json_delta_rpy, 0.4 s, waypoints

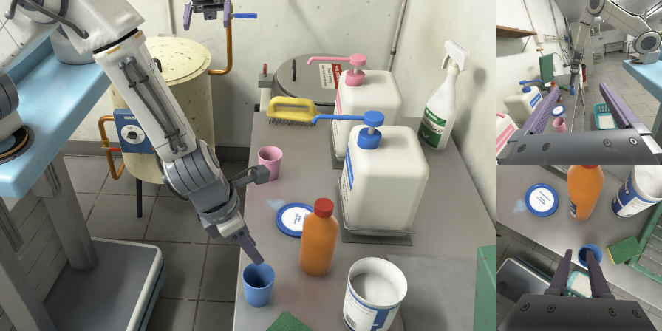R 761 -236 107, 35 18 -92, 49 -87 2, 28. L 580 224 328, 17 -98 -7, -98 -17 -7, 80. Camera 834 -744 744, -12 75 -65, 99 16 0

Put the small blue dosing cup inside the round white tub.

{"right": {"position": {"x": 0.2, "y": -0.2, "z": -45.2}, "rotation": {"roll": -0.4, "pitch": -0.6, "yaw": 0.0}}, "left": {"position": {"x": -0.1, "y": -0.1, "z": 0.1}}}
